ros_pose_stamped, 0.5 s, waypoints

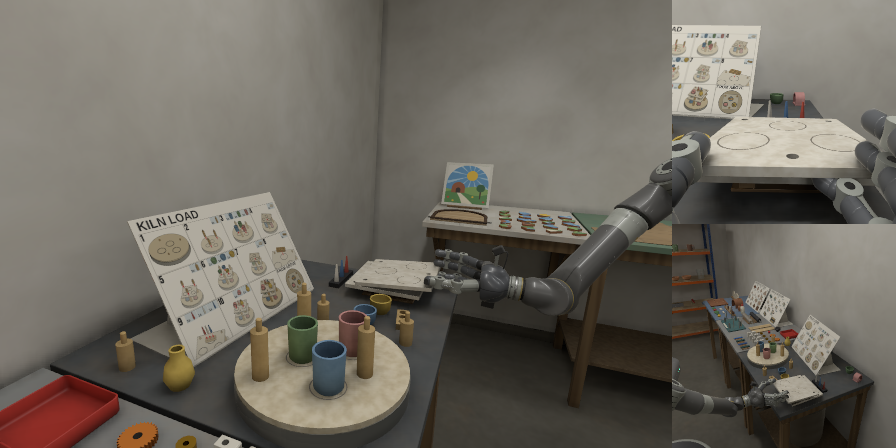R 697 -78 77, 97 26 6, 26 -97 -2, 128, tips 0 -77 176, 30 74 178, 0 74 178, -30 38 179. Base. Camera 338 837 441, 59 -77 -24, -79 -61 2
pose: {position: {x: 0.6970, y: -0.0785, z: 0.0771}, orientation: {x: -0.681, y: -0.081, z: -0.720, w: 0.102}}
gripper: {position: 0.1282}
thumb: {thumb_x: 0.0000, thumb_y: -0.0771, thumb_z: 0.1763}
index: {index_x: 0.0303, index_y: 0.0739, index_z: 0.1783}
middle: {middle_x: 0.0000, middle_y: 0.0744, middle_z: 0.1782}
ring: {ring_x: -0.0303, ring_y: 0.0384, ring_z: 0.1786}
base: {forward: 0.0000, left: 0.0000, turn_left: 0.000}

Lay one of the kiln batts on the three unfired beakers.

pose: {position: {x: 0.6923, y: -0.0793, z: 0.0873}, orientation: {x: -0.608, y: -0.072, z: -0.783, w: 0.110}}
gripper: {position: 0.1291}
thumb: {thumb_x: 0.0000, thumb_y: -0.0772, thumb_z: 0.1762}
index: {index_x: 0.0303, index_y: 0.0742, index_z: 0.1783}
middle: {middle_x: 0.0000, middle_y: 0.0740, middle_z: 0.1780}
ring: {ring_x: -0.0303, ring_y: 0.0383, ring_z: 0.1777}
